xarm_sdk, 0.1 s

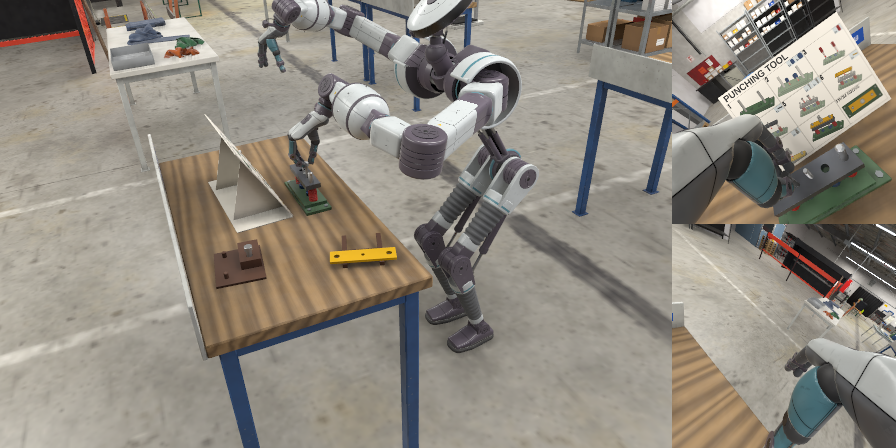R 592 -517 334, 1 1 -100, 31 -95 -1, 119, tips 21 -14 152, 30 130 154, 6 130 155. L 656 33 153, 0 0 -100, -100 0 0, 7, tips 21 -42 153, 34 -69 155, 8 -71 155. Base. Camera 1108 1621 894, -27 -81 -52, -93 36 -8
right.set_servo_cartesian([591.6, -516.5, 333.5, -179.5, -0.6, 18.3])
right.set_gripper_position(850)
right.move_thumb(21.3, -13.6, 151.9)
right.move_index(29.9, 129.6, 153.6)
right.move_middle(5.8, 130.3, 154.5)
left.set_servo_cartesian([656.0, 33.4, 152.6, -180.0, 0.1, -90.2])
left.set_gripper_position(53)
left.move_thumb(21.4, -42.2, 153.1)
left.move_index(33.7, -69.4, 155.4)
left.move_middle(8.5, -70.6, 154.5)
base.move(0.0, 0.0, 0.0)

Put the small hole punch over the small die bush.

right.set_servo_cartesian([591.8, -516.7, 333.3, -179.5, -0.6, 18.3])
right.move_thumb(21.2, -13.5, 151.9)
right.move_index(30.0, 129.5, 153.6)
right.move_middle(5.7, 130.2, 154.5)
left.set_servo_cartesian([656.0, 33.4, 146.6, -180.0, 0.1, -90.2])
left.set_gripper_position(0)
left.move_thumb(23.2, -50.0, 150.9)
left.move_index(32.3, -63.3, 153.4)
left.move_middle(8.4, -67.7, 153.4)
base.move(-0.1, 0.0, 0.0)
